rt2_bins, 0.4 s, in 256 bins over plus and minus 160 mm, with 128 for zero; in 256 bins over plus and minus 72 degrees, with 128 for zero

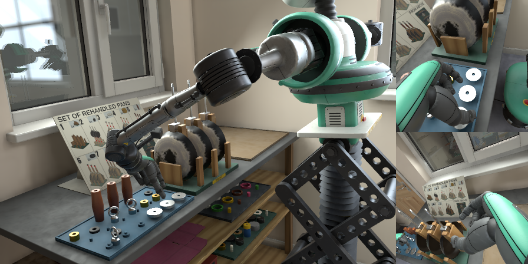R 390 -183 383, 1 88 -47, 100 -2 0, 21, tips 14 22 125, 15 72 126, 6 43 74, -10 40 66, -22 39 59. L 370 412 82, -34 -27 -90, -62 78 0, 39, tips 15 -10 125, 15 -84 126, 6 -44 74, -10 -41 66, -22 -39 60. Base. Camera -275 1145 490, 55 -80 -25, -83 -56 -6

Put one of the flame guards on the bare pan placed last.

0 128 128 128 128 128 128 199 128 128 128 128 128 128 128 128 128 128 128 128 128 128 128 128 128 122 128 128 128 152 128 128 128 128 128 128 128 128 128 128 128 128 128 128 128 128 128 128
